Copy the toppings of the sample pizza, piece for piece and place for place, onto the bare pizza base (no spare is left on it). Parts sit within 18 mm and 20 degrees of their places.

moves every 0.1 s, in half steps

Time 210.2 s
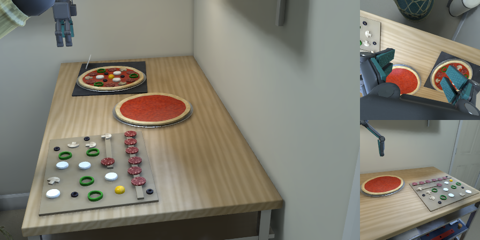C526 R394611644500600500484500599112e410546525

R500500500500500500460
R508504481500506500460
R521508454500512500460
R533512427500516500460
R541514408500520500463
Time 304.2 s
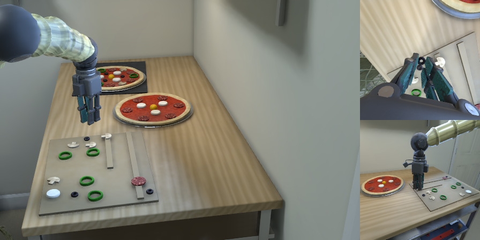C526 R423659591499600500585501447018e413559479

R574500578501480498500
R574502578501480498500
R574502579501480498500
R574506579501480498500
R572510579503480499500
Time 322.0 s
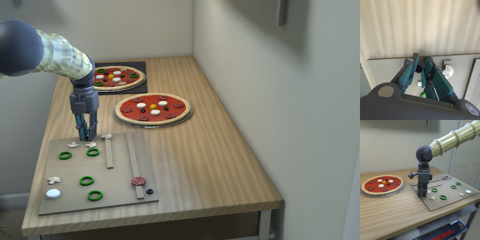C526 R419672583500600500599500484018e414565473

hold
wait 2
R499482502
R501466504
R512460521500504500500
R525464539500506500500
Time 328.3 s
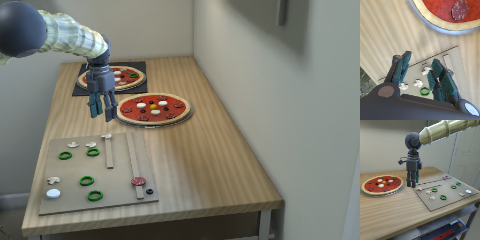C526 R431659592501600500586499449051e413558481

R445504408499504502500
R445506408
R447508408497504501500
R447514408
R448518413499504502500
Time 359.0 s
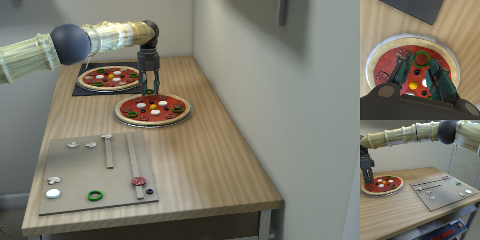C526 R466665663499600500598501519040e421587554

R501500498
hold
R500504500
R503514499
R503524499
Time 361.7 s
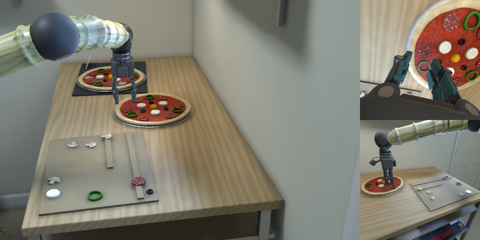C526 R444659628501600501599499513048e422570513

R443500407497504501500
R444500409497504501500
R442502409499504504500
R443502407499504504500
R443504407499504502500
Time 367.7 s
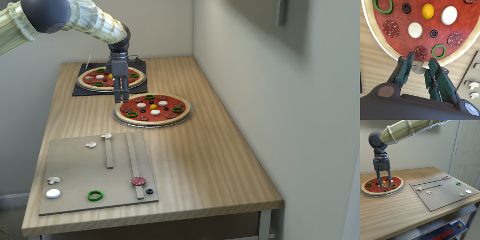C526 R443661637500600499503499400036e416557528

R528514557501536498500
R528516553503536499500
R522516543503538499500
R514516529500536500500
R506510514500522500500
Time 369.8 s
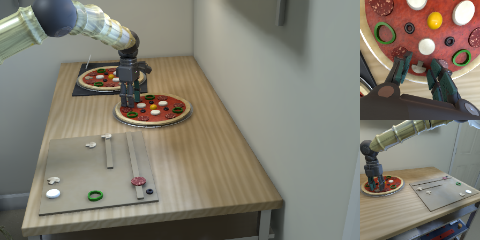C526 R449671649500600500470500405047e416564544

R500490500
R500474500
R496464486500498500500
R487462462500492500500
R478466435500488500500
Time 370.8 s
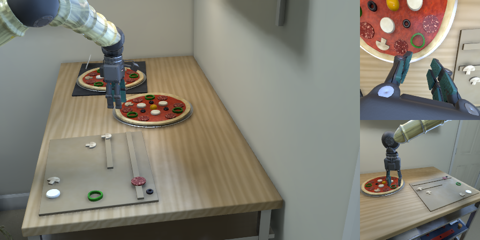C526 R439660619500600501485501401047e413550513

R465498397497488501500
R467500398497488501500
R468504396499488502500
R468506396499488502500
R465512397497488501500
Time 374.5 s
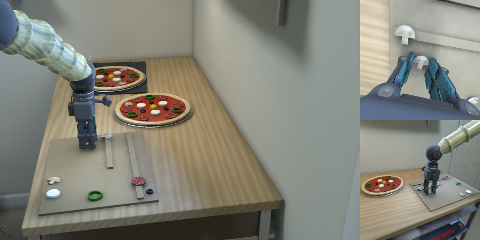C526 R422670569500600500507500400036e404551468

R511462512501514498500
R522466524500530500500
R537472537500536500500
R546476546500538500500
R552480550500538500500
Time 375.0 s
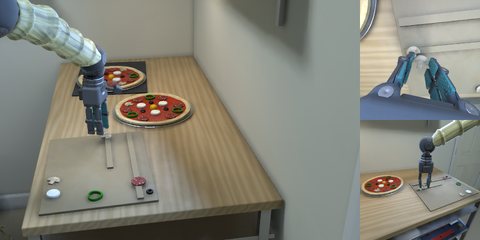C526 R432662578500600500478500403036e404546475

R553484552500536500500
R553490552500536500500
R553492552501538498500
R555494553501538498500
R555496553501536498500
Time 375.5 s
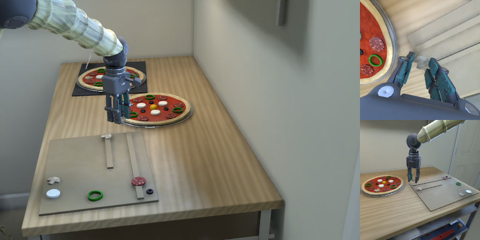C526 R447659592500600500445500417036e408545491

R553500552500536500500
R553500552500536500500
R554502550501536498500
R554504550501538498500
R554506550501538498500
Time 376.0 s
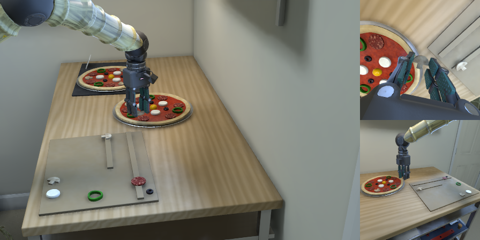C526 R462660606499600500419499442036e412548509

R553508552501536498500
R553512552501536498500
R550516549501538498500
R539520537501536498500
R526520525501534498500
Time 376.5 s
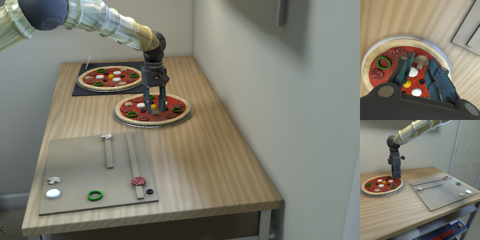C526 R475664618500600500404500473036e415555526

R513512510501522498500
R503502503
hold
hold
hold
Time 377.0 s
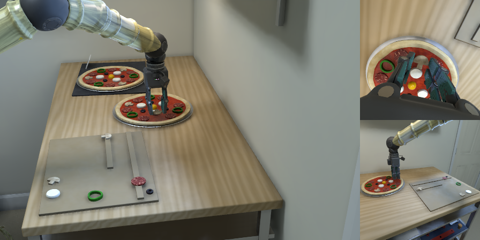C526 R476665619500600500402500480036e415556529

R501512498500502500500
R500522494
R499524496500502500500
R501520498
hold
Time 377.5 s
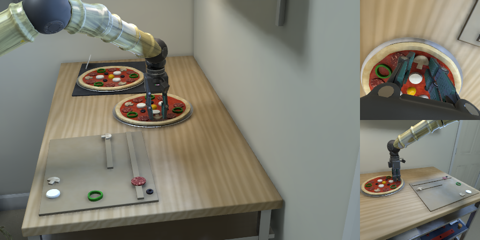C526 R476671618500600500402500481036e416558529

hold
hold
hold
R500500500500500500511
hold
hold
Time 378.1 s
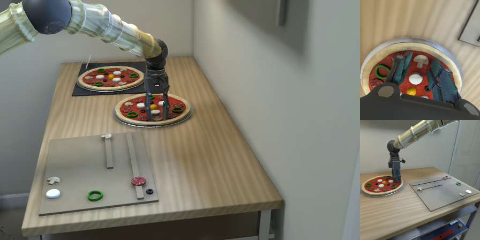C526 R476671618500600500402500481048e416558529

hold
R497492501
R497476501
R497466497500492500500
R490466491500476500500
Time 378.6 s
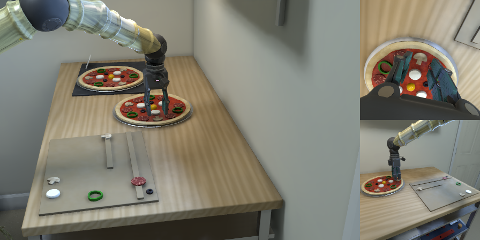C526 R475665618500600500403500476048e415556528

R481472481500466500500
R468476473500464500500
R464480468500464500500
R462484467499462502500
R460488467499462502500
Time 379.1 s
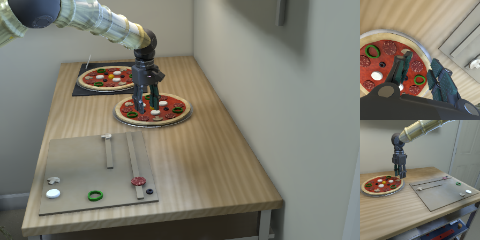C526 R466660610500600500417500444047e413551516

R461492465500464500500
R461492465500464500500
R461494465499464502500
R458496466497464501500
R458498466498462499500
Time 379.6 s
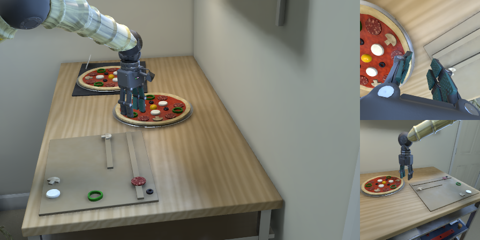C526 R455658600501600500442500418048e411548503

R461500465500462500500
R461500465499464502500
R461502465499464502500
R460504467499464502500
R460506467499464502500
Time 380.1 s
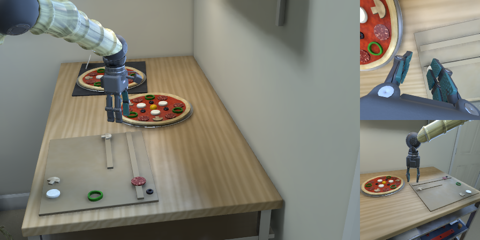C526 R444659590500600500475500403048e409548489

R461508465500464500500
R461510465500464500500
R460514467499464502500
R467518471499464502500
R477518480500464500500
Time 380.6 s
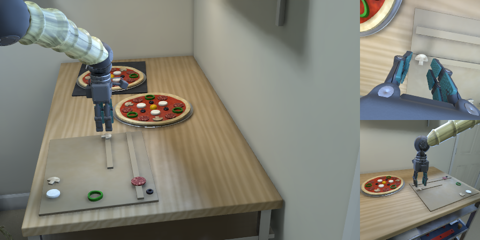C526 R434663581500600501510501400048e407550478

R487514490498472499500
hold
R499500502500496500500
hold
hold
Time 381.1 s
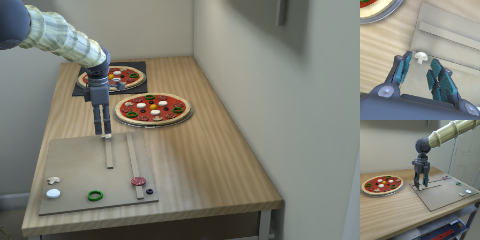C526 R433664581500600500520500402048e408552476

R502520501
R502538501
R502538501
R500524500
R500510500
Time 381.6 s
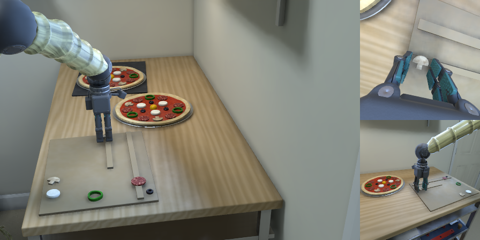C526 R433671581500600500519500402048e410555478

hold
hold
R500502500499500502492
hold
hold
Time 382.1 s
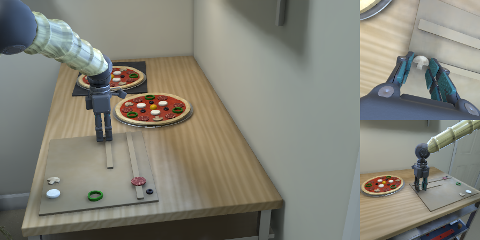C526 R433671581500600500519500402040e410555478

hold
hold
hold
hold
R500504500500500500497
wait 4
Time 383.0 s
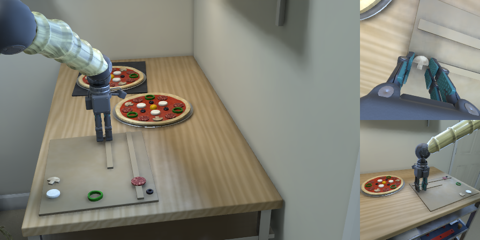C526 R433671581500600500519500402037e410555478

R500486500
R501470504500498500500
R514462523500492500500
R529464542500488500500
R546474567500486500500
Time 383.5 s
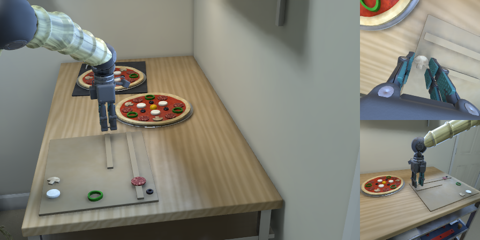C526 R438663587500600500526500403037e410553481

R557480580500484500500
R559484585500484500500
R559488585500486500500
R561492588501484498500
R561496588501484498500
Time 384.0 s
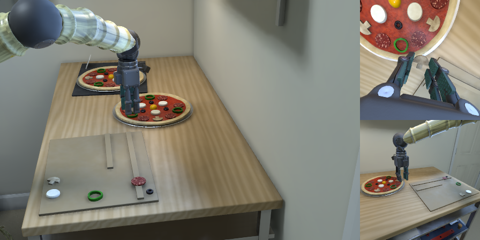C526 R455660611499600500540500408037e417559502

R561498588501484498500
R561500586501486498500
R561502586501486498500
R561504588503484499500
R561506588503484499500
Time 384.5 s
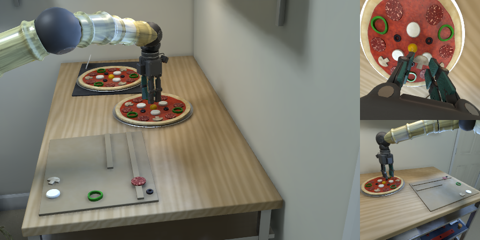C526 R472660635499600500553501415037e422571527

R561508586501484498500
R559514585501484498500
R558518583501486496500
R547522565501486496500
R533522544501486496500
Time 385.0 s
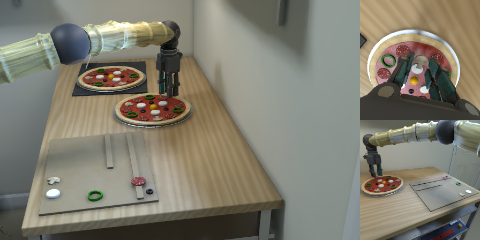C526 R486664656499600500565501424037e420587556

R518514522501490496500
hold
hold
hold
hold
hold
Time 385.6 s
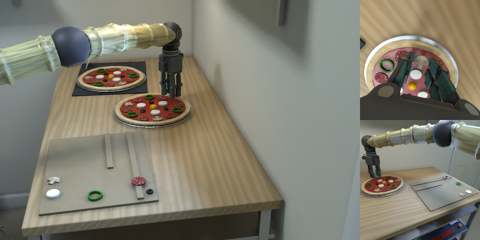C526 R488666657500600500567500426037e419591560

hold
R500512500
R502524501
R502526501
R502518501
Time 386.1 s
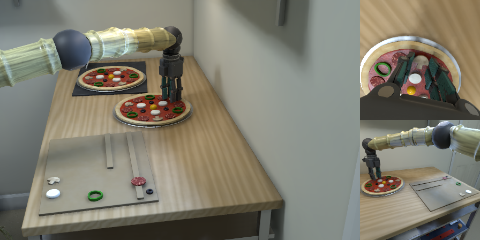C526 R488670657500600500567500426037e419593560

R500508500500498500500
hold
hold
R500500500500500500506
hold
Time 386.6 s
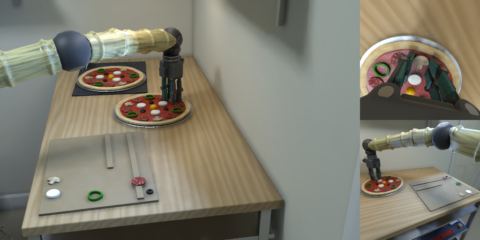C526 R488671657500600500568500426041e420594560

hold
hold
R498496499
R498482499
R499466497
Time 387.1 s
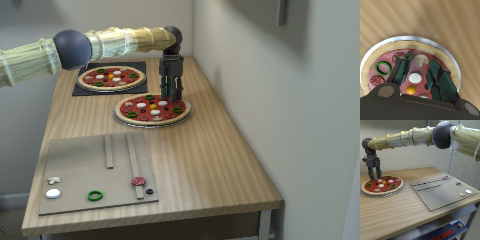C526 R488670657500600500568500426043e420593560

R488454490
R476446478
R463442465
R456444461
R468466475
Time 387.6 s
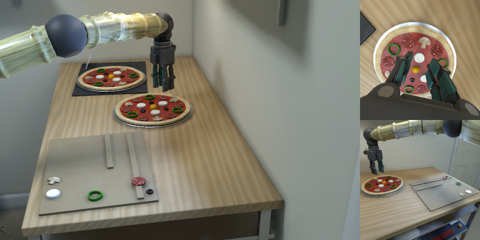C526 R480654650501600501568500426043e420579548

hold
R499502502
hold
hold
R498500499
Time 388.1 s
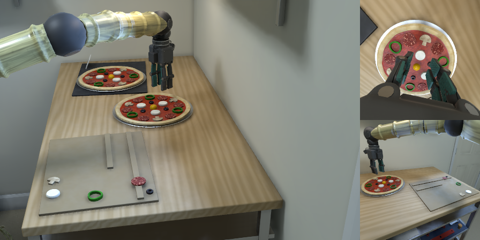C526 R480654649500600500568500426043e420578546

hold
hold
R499500497
hold
hold
hold
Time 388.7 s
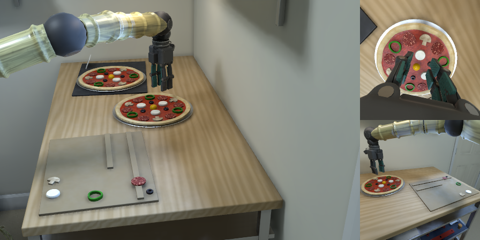C526 R479654649500600500568500426043e421578546

R476494484500500500540
R452488464500500500540
R437480447500500500540
R426480441500500500540
R422482440499500502527
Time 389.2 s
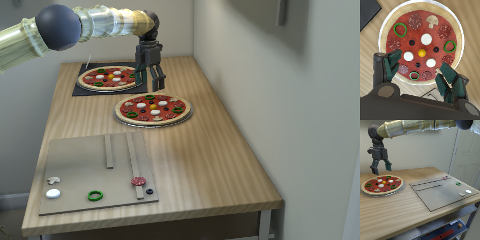C526 R466651639501600500568500426099e420568530

R420480440
R421480438
R421480438
R421480438
R421480438
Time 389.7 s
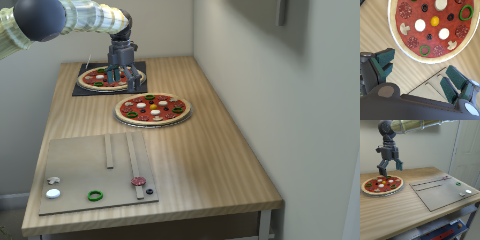C526 R444646622501600501568500427112e416557509

R422480440
R422480440497502501500
R421482438
R422482440
R438484451
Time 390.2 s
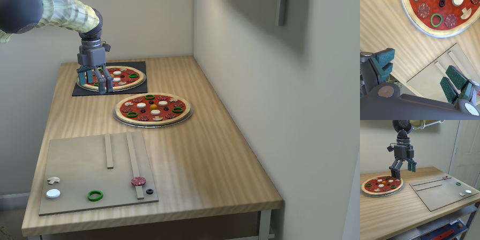C526 R423641606501600500567500426112e409547492

R456488465
R476494484
hold
R500500500
hold
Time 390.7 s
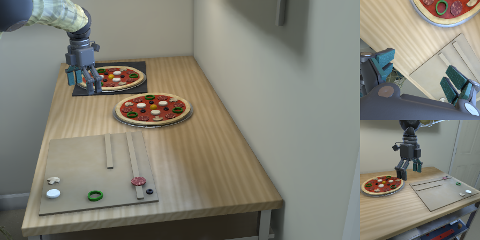C526 R417640601500600500567500426112e407545487

hold
hold
hold
R501498503
hold
hold
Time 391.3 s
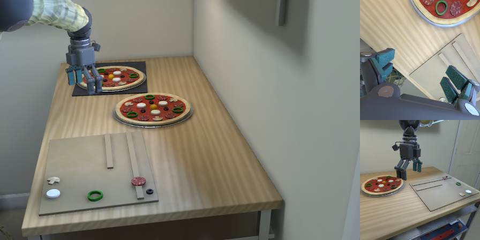C526 R417639601500600500567500426112e407545487

hold
hold
hold
hold
hold
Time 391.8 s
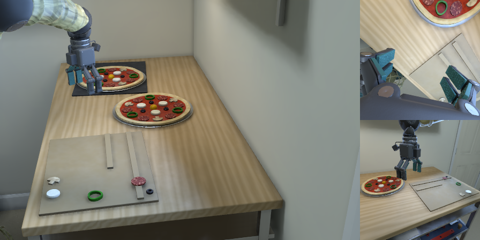C526 R417639601500600500567500426112e407545487

hold
hold
hold
hold
hold
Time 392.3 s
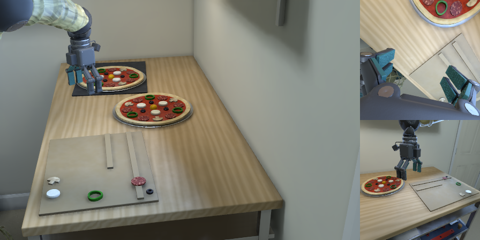C526 R417639601500600500567500426112e407545487

done
